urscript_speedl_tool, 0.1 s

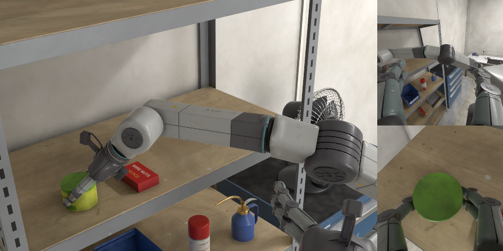R -260 611 936, -64 73 24, 35 0 94, 71, tips 0 -48 145, 12 39 147, -12 40 147. L 187 408 564, 17 7 98, 97 15 -18, 126, tips 0 75 145, 12 -74 147, -12 -74 147. Camera 2048, -1 44 90, 100 3 0

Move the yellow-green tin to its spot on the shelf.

speedl(in_tool([-0.001, 0.002, -0.003, 0.00, 0.00, 0.00]), a=5) # right
rq_move(98) # right
set_thumb([0.000, -0.033, 0.000]) # right
set_index([0.000, 0.035, 0.000]) # right
set_middle([0.000, 0.034, 0.000]) # right
speedl(in_tool([0.000, 0.000, 0.000, 0.00, 0.00, 0.00]), a=5) # left
rq_move(0) # left
set_thumb([0.000, 0.000, 0.000]) # left
set_index([0.000, 0.000, 0.000]) # left
set_middle([0.000, 0.000, 0.000]) # left
